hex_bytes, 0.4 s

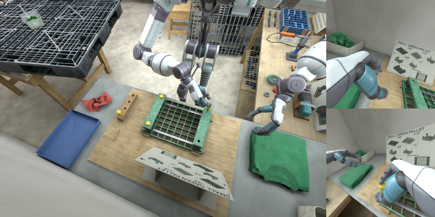R 244 776 526, 74 67 -9, -12 -1 -99, 18, tips 21 30 153, 25 82 154, 9 55 93. L 436 734 349, -70 71 -7, -10 -1 99, 60, tips 21 -18 153, 30 -98 155, 6 -99 155. Base. Camera 1726, -4 85 53, 100 5 0

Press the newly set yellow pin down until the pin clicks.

7F77FD805800800800CF98008008007F081B8098008008008008008008008008007D3800800800800800800800800800800800800
